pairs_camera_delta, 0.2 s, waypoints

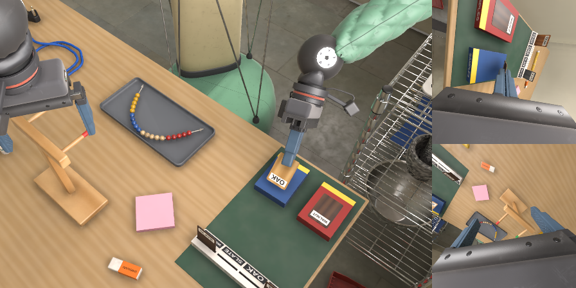R -249 -15 611, 1 57 82, -97 21 -14, 110. L 146 32 827, -26 95 18, -43 5 -90, 0. Camera 771, 0 -58 -82

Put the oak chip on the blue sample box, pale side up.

R: position x=+0 y=+0 z=+0 rotation rx=-0.1 ry=+0.0 rz=+0.0 | L: position x=+0 y=+5 z=+8 rotation rx=+0.1 ry=+0.3 rz=+0.0 grip=-1
